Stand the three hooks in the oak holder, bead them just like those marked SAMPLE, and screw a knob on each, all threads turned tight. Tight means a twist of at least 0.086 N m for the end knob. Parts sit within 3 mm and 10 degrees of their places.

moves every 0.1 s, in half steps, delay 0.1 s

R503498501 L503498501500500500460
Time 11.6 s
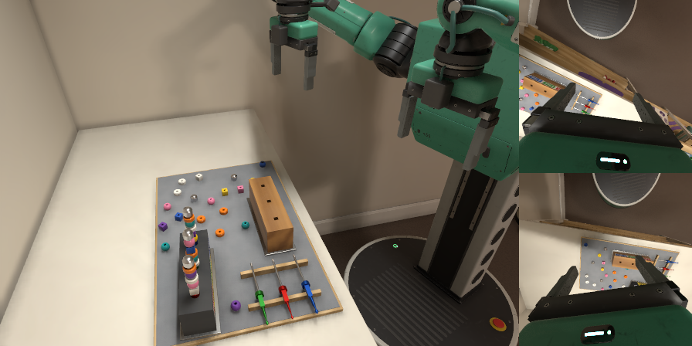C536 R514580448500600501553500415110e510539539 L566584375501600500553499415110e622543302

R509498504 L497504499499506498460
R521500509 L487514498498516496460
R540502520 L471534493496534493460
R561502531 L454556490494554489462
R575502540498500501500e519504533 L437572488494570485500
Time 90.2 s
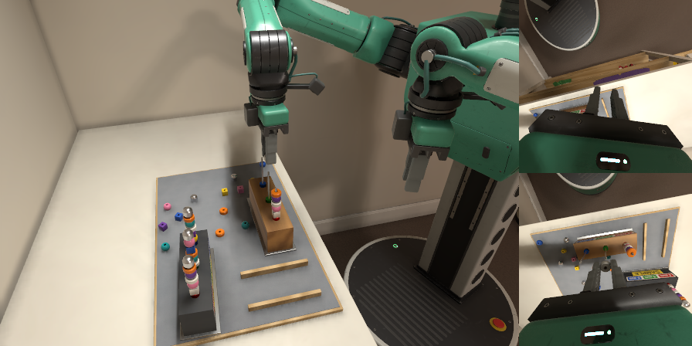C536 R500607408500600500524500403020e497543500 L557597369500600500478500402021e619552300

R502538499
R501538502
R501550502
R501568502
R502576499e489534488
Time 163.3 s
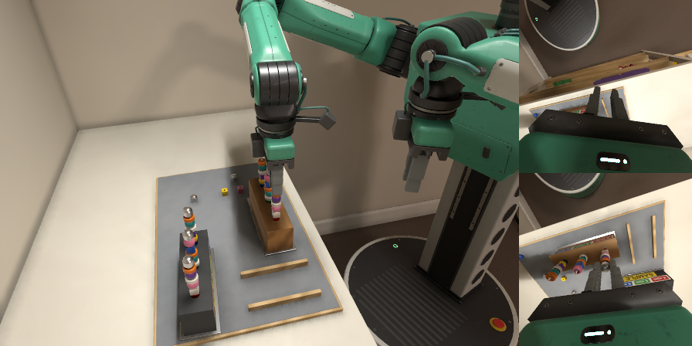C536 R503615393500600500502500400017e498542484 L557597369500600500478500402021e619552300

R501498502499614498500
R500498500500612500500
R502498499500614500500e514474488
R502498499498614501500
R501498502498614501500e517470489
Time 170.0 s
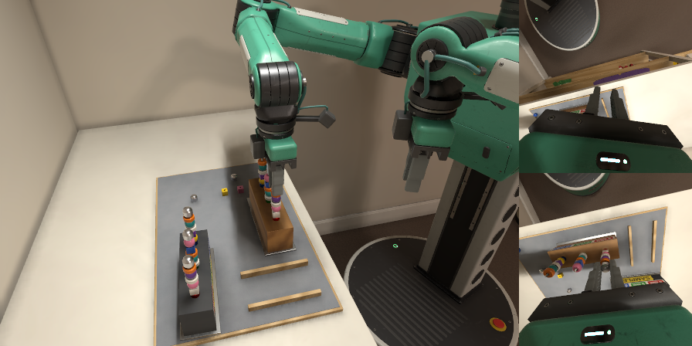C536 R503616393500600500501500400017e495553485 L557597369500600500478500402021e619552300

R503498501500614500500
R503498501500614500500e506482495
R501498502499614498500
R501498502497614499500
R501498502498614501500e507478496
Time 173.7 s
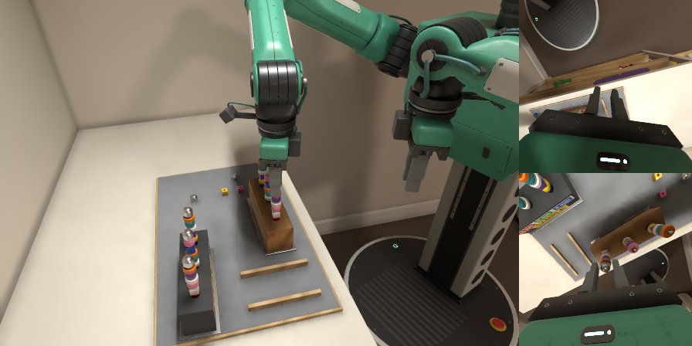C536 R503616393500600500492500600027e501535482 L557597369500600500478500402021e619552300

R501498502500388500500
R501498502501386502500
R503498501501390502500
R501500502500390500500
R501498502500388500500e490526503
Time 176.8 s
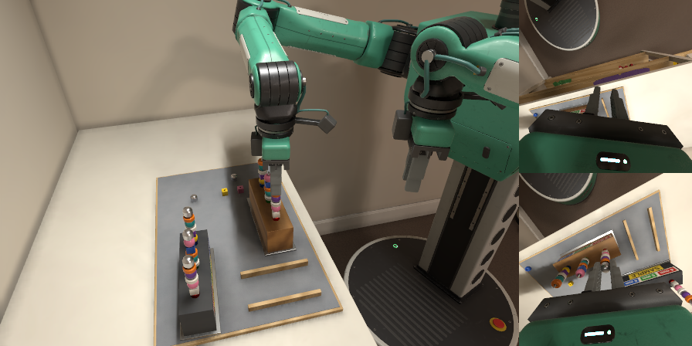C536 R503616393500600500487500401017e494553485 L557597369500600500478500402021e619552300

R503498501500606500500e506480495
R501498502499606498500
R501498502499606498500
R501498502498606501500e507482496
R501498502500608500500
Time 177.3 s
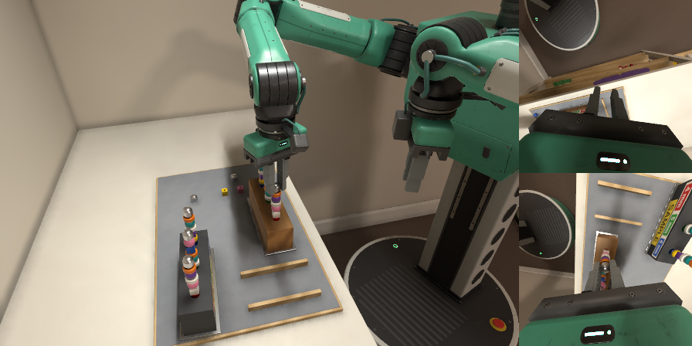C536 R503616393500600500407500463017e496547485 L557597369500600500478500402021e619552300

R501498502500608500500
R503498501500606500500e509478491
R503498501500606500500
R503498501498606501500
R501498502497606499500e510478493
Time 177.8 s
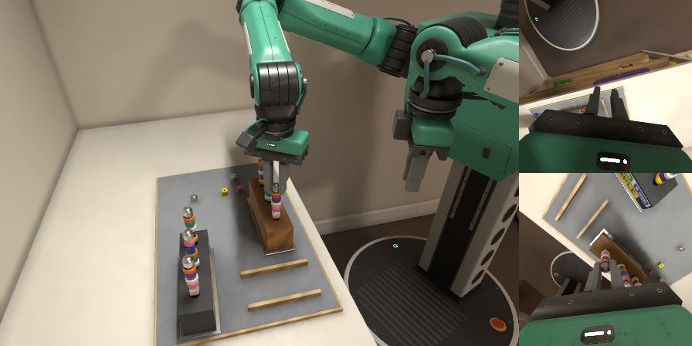C536 R503616393500600500417500556017e499541484 L557597369500600500478500402021e619552301

R501498502499608498500
R501498502499608498500
R503498501500606500500e514474488
R503498501500604500500
R503498501500606500500
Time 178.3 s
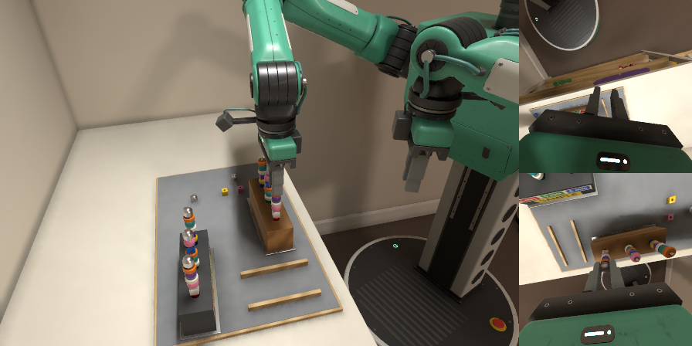C536 R503616393500600500499500600017e502534482 L557597369500600500478500402021e619552300

R501498502499608498500e518472486
R503498501499608498500
R503498501500606500500
R503498501500598500500
R500498500500562500500
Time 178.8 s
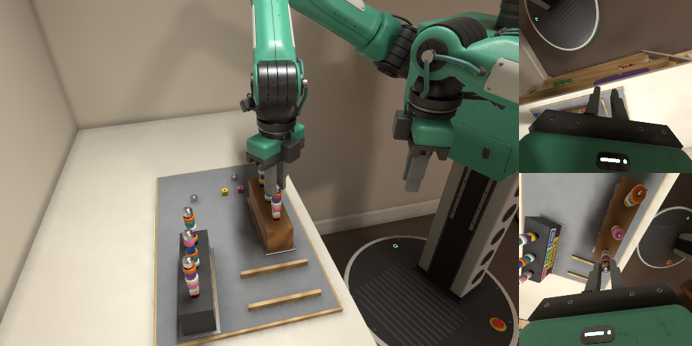C536 R503616393500600500576500565017e506527480 L557597369500600500478500402021e619552301

R501498502499524498500
hold
R501498502498500501500
hold
hold
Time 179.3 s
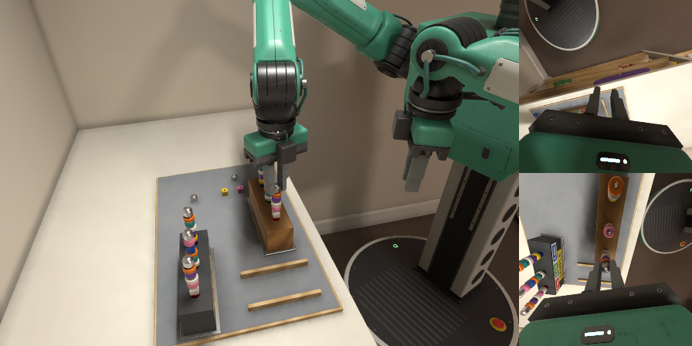C536 R503616393500600500587500549017e508525479 L557597369500600500478500402021e619552301

R503498501500500500510
R503498501500500500509
hold
R501498502
R501498502500494500500
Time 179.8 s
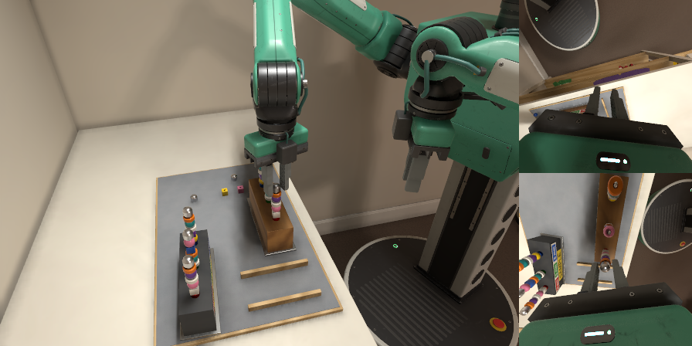C536 R503616393500600500587500549026e508525479 L557597369500600500478500402021e619552301

R501498502500458500500
R501498502501418502500
R501498502501396502500
R501498502500392500500e479532507
R501500502500394500500
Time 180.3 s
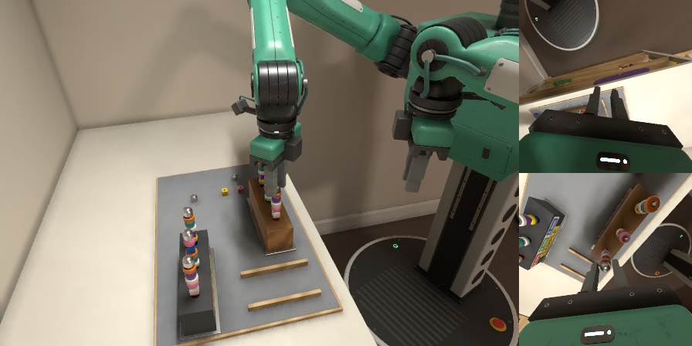C536 R503616393500600500545500589026e505530481 L557597369500600500478500402021e619552300

R501500502500392500500
R503498501499394503500
R501498502499392503500
R501498502500394500500e488528502
R501498502500394500500
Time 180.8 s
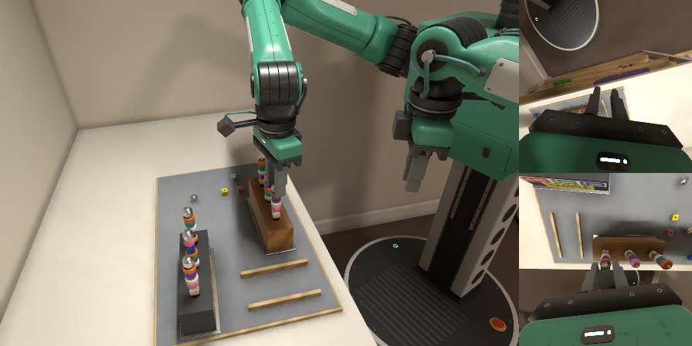C536 R503616393500600500443500582026e500539483 L557597369500600500478500402021e619552300

R501498502501394502500
R503498501501392502500
R503500501500394500500e491524500
R501500502500394500500
R501498502501394502500
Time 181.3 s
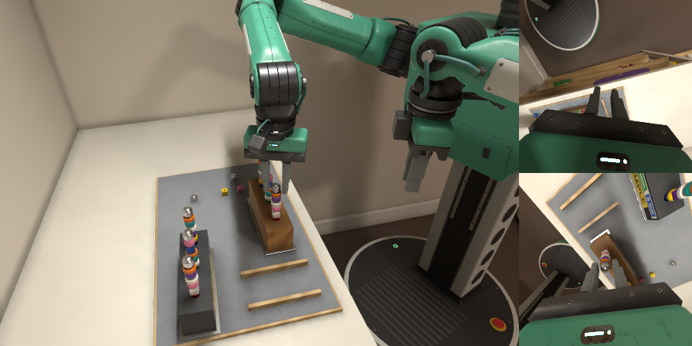C536 R503616393500600500400500500026e497545484 L557597369500600500478500402021e619552300

R501498502501392502500
R503498501500392500500e493522499
R503498501500392500500
R501498502500394500500
R501500502500394500500e495520498
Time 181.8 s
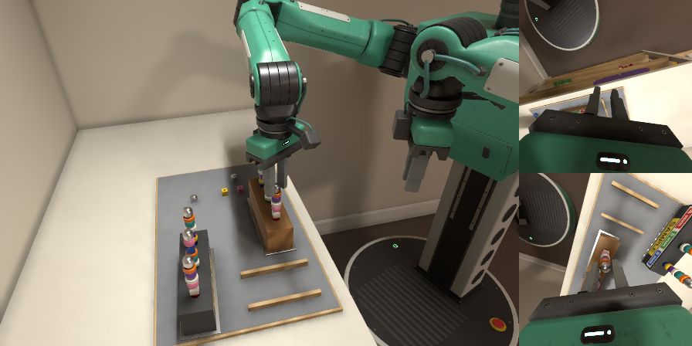C536 R503616393500600500444500417026e495551485 L557597369500600500478500402021e619552300

R501498502500392500500
R503498501501392502500
R501500502501394502500
R501498502500392500500e496516497
R501498502500392500500
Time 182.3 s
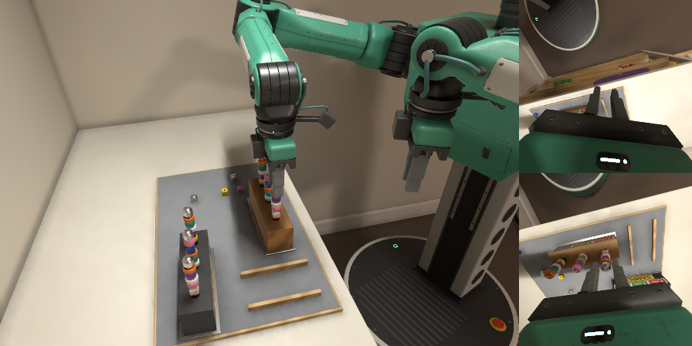C536 R503616393500600500538500408026e494555485 L557597369500600500478500402021e619552300

R503498501499398503500
R503500501501422502500
R503498501500448500474
R503498501500474500500
R501498502
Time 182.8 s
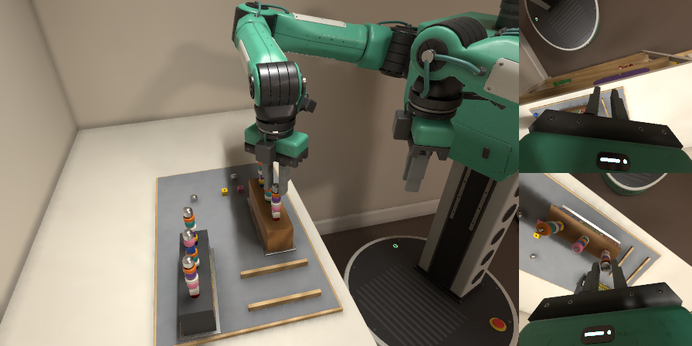C536 R503616393500600500584500446017e493558485 L557597369500600500478500402021e619552301

hold
hold
hold
R501498502500544500500e503488496
R501498502500586500500
R503498501500606500500
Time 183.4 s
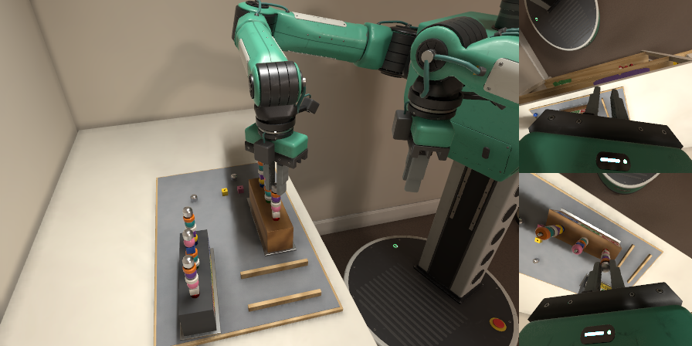C536 R503616393500600500565500424017e494556485 L557597369500600500478500402021e619552300

R503498501500606500500
R501498502499606498500e504486498
R501498502497604499500
R501498502497604499500
R503498501500606500500e504484495
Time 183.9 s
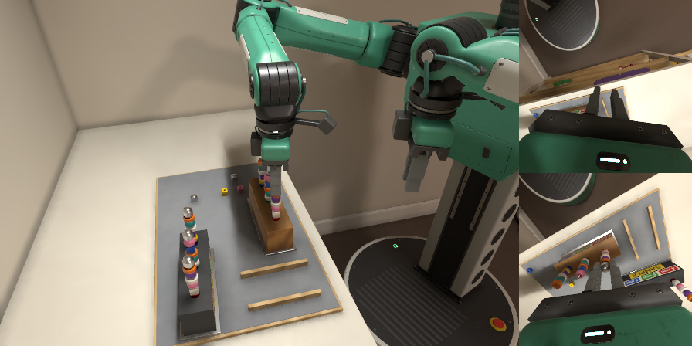C536 R503616393500600500475500403017e495552485 L557597369500600500478500402021e619552300

R503498501500606500500
R503498501500606500500e506480495
R501498502497604499500
R501498502497606499500
R501498502499606498500e508480494
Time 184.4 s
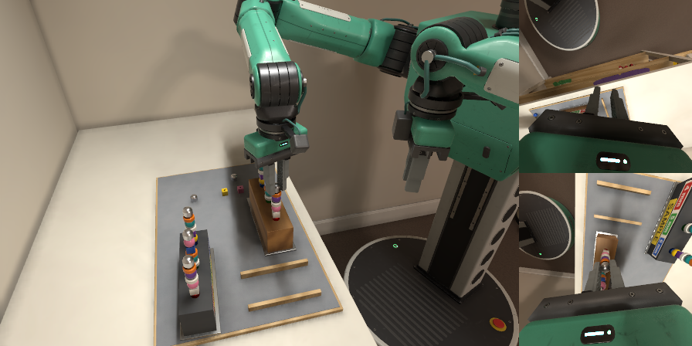C536 R503616393500600500407500465017e496547485 L557597369500600500478500402021e619552300

R501498502500606500500
R503498501500606500500
R503498501500608500500
R503498501499606498500e509480491
R503498501499606498500
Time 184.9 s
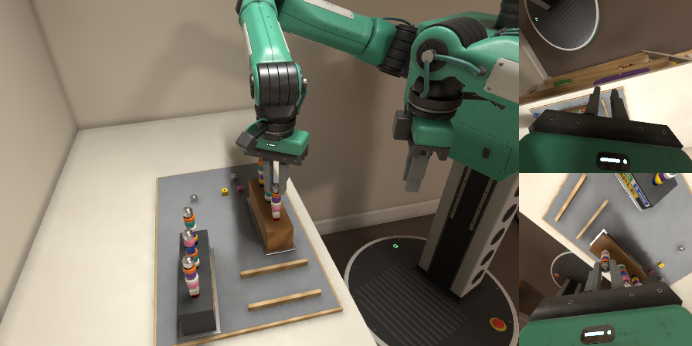C536 R503616393500600500418500557017e498541484 L557597369500600500478500402021e619552300

R501498502500606500500
R501498502500606500500e512474489
R503498501500606500500
R503498501500602500500
R503498501500580500500
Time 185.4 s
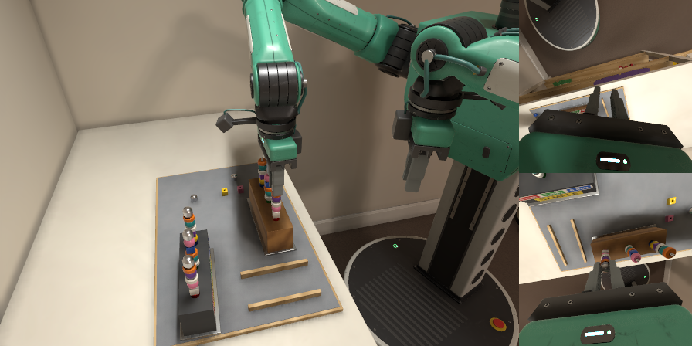C536 R503616393500600500498500600017e502534482 L557597369500600500478500402021e619552300

R501498502499552498500
R501498502499538498500
R501498502500536500500
R503498501500536500500e509486491
R503498501500534500500
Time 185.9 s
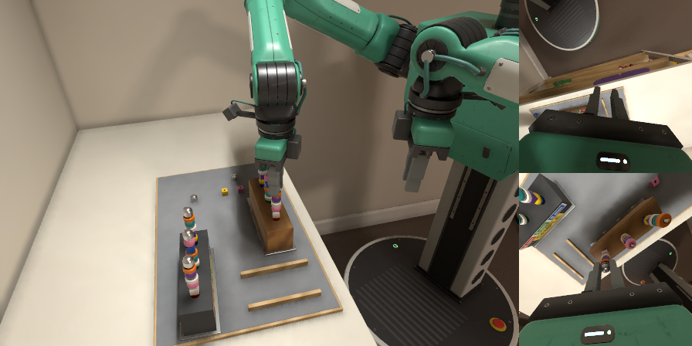C536 R503616393500600500536500593017e503531481 L557597369500600500478500402021e619552300

R503498501500526500500
R501498502498518501500
R501498502498514501500
R501498502500514500500
R501498502500514500500
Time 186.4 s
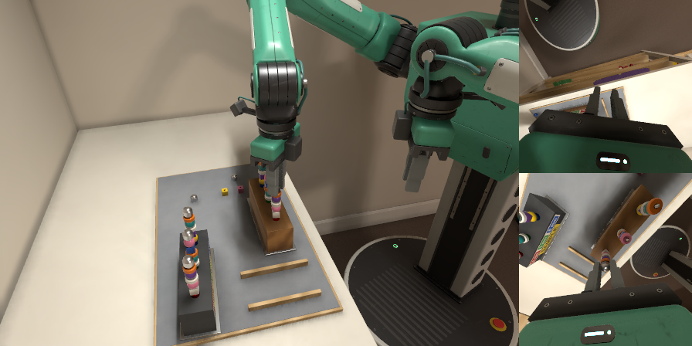C536 R503616393500600500551500586017e504530481 L557597369500600500478500402021e619552300

R501498502500512500500
hold
hold
R501498502500540500500
R503498501500576500500
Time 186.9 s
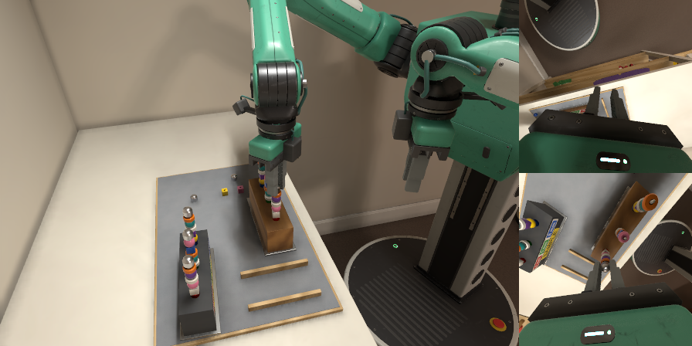C536 R503616393500600500565500576017e505528480 L557597369500600500478500402021e619552300

R503498501500574500500
R503498501500550500500
R501498502500526500500
R501498502500510500500
hold
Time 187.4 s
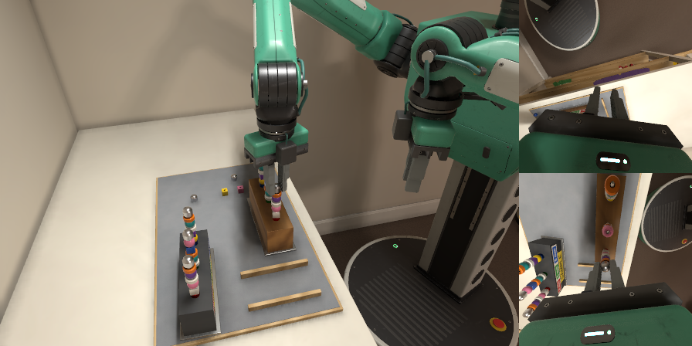C536 R503616393500600500589500545017e508525479 L557597369500600500478500402021e619552300

hold
R501498502500476500500
R501498502500454500500
R501498502498464501500
R501498502498486501513
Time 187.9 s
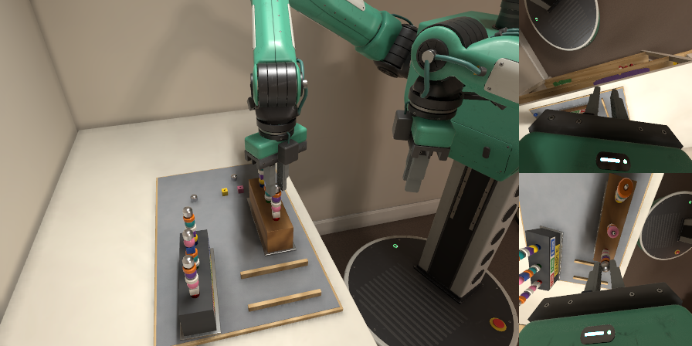C536 R503616393500600500578500563017e506527480 L557597369500600500478500402021e619552300

hold
R503498501500500500500
hold
R501496502
R501482502500498500500
R499466507500492500500
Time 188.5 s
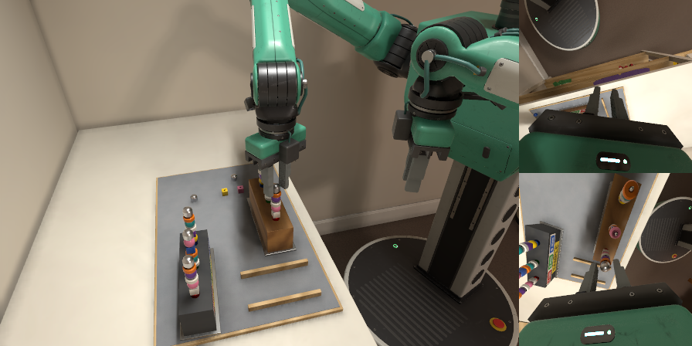C536 R503616393500600500577500564030e506527480 L557597369500600500478500402021e619552300

R489454531500466500503
R477456555501440502500
R469478575501420502500e485518575
R466500581500410500500e481532580
R464512582500406500500e479542581
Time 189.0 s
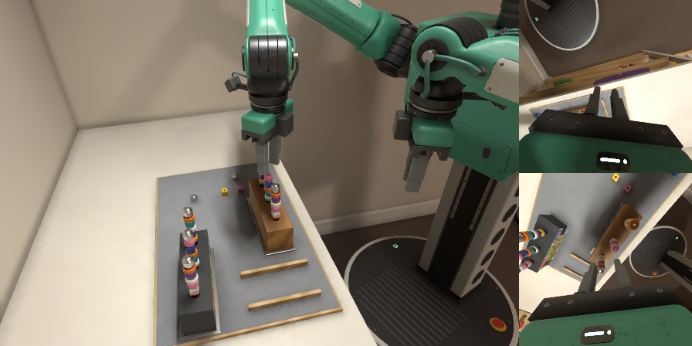C536 R498607404500600500540500592033e504529497 L557597369500600500478500402021e619552300

R464514582501404502500e484544581
R466514581501404502500e491542577
R467514583501404502500
R467512583501404502500
R467514583501406502500
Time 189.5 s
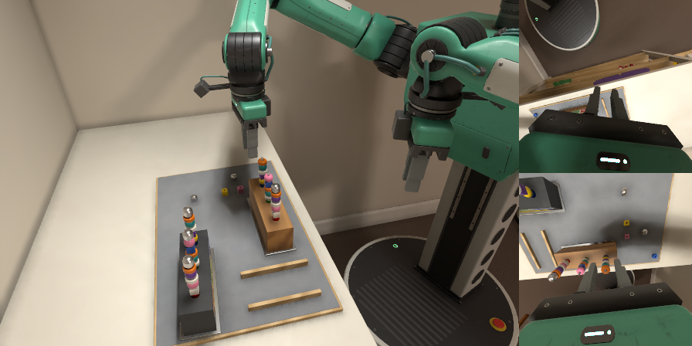C536 R488611426500600499455500589033e501541519 L557597369500600500478500402021e619552300

R466520581503406501500e506540567
R466530581503404501500e508540563
R467554576501410502500e507548557
R469582570501416502500e505552549
R480602549501442502500
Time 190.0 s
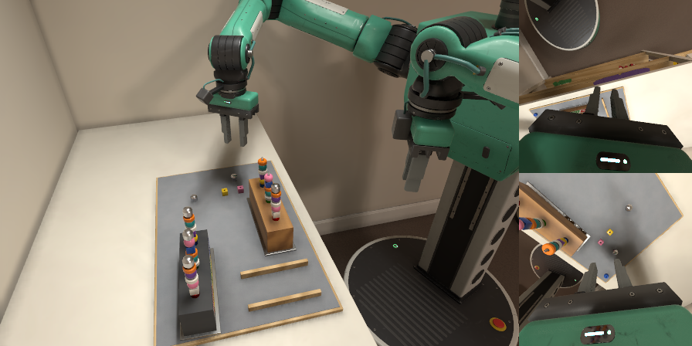C536 R479621446500600500404500527033e503553536 L557597369500600500478500402021e619552300

R491606525500468500500
R498586510500488500500
R501554502
R502522499
hold
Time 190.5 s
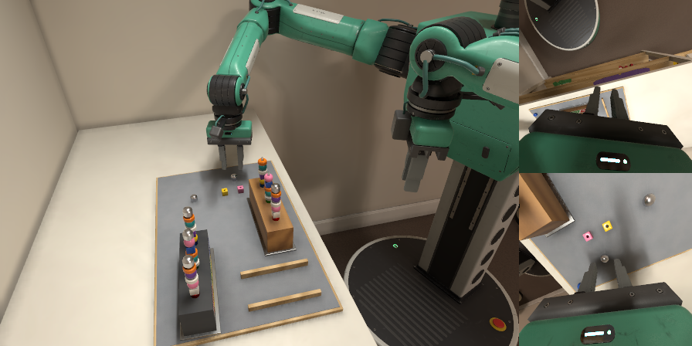C536 R476643451500600500400500506033e502561537 L557597369500600500478500402021e619552300

R503498501
hold
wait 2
R504498498
R503496496
hold
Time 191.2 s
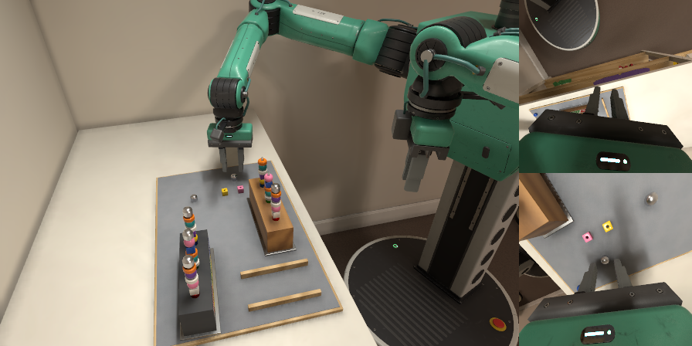C536 R477643451500600500400500506033e502561537 L557597369500600500478500402021e619552300

hold
hold
R504514500
R504528500
R504536500
R502530499
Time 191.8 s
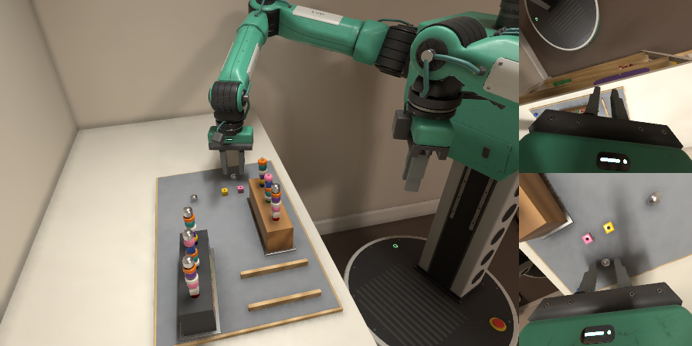C536 R477647451500600500400500506033e501563536 L557597369500600500478500402021e619552300

R502518499e494502489
hold
hold
R503498501500500500479
hold
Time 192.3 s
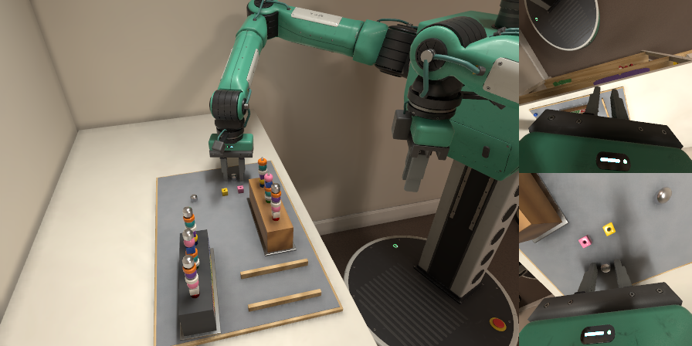C536 R477650451500600500400500506033e500563535 L557597369500600500478500402021e619552300

hold
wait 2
R502498499501500502493
R502498499501500502504
hold
hold
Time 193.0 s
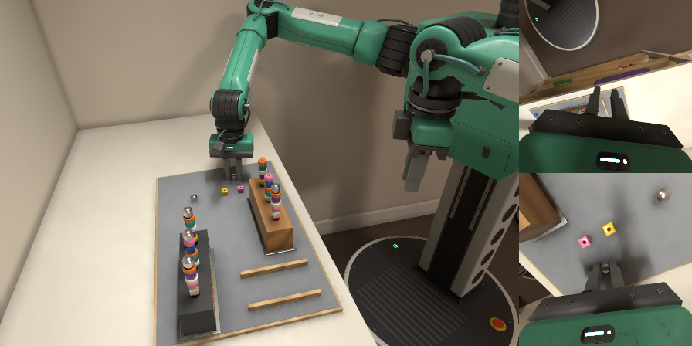C536 R477650451500600500400500506017e500563535 L557597369500600500478500402021e619552300

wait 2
R503482501
R504462500
R504428498500496500500
R504400495500490500500
R511384483500470500500e509456495
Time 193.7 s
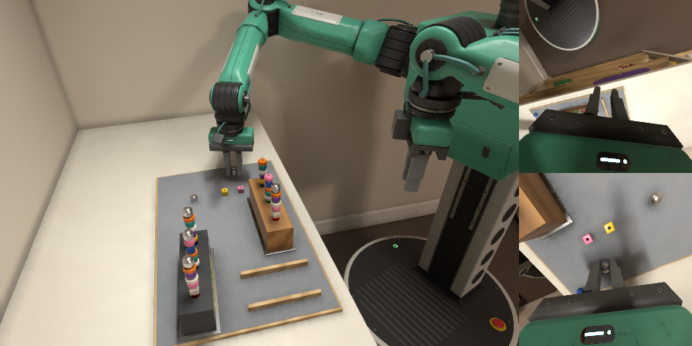C536 R477643451500600500400500505017e501561537 L557597369500600500478500402021e619552300

R521388466502446499500
R526412455502426499500
R528442449502414499500
R529464448500410500500
R528474447500410500500e485486454
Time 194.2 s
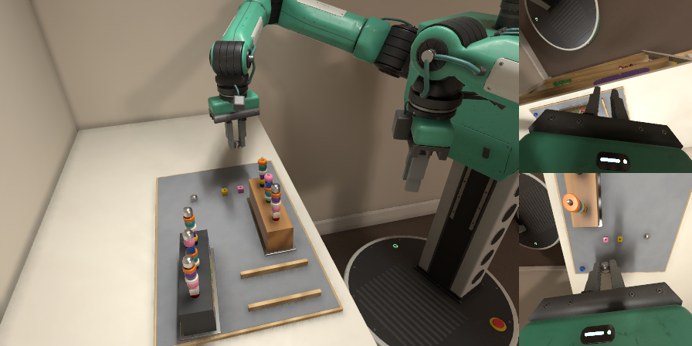C536 R481619442500600500411500455017e502552532 L557597369500600500478500402021e619552301

R531478448500408500500e486486451
R531478448500410500500e487490453
R529480448498410501500e488494452
R528478447498408501500
R530478446501408502500
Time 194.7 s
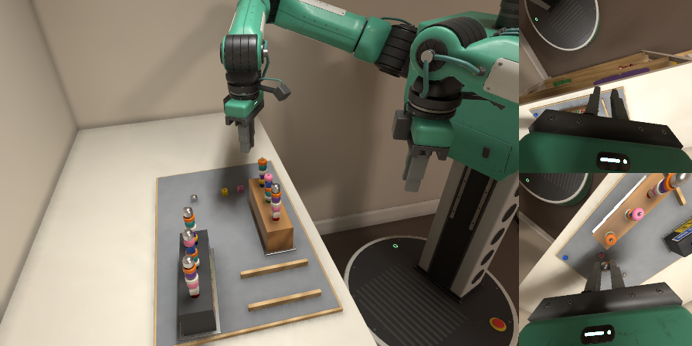C536 R489613428500600500472500404017e499549521 L557597369500600500478500402021e619552300

R531478448501410502500
R529478448500410500500e491496448
R528478449500410500500e493494447
R529480451498414501500e494498449
R527484457498424501500e494502454
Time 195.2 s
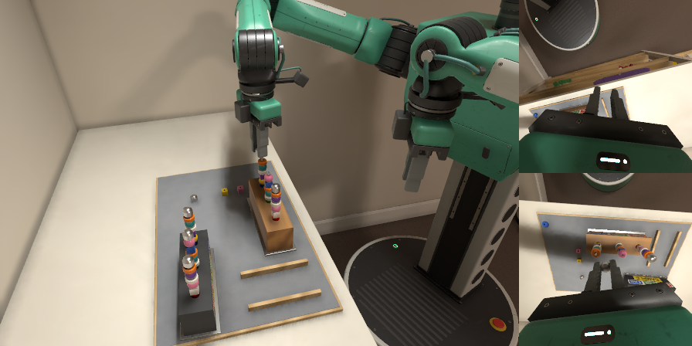C536 R497607413500600500559500419017e496547505 L557597369500600500478500402021e619552301

R518494470500446500500
R511504483500468500500
R505506493500484500500
hold
hold
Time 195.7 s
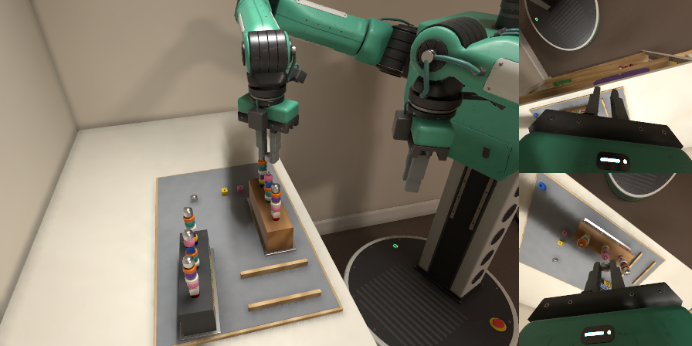C536 R500607407501600500584499445017e495548500 L557597369500600500478500402021e619552300

hold
hold
hold
R502500504
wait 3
R502518499500500500490
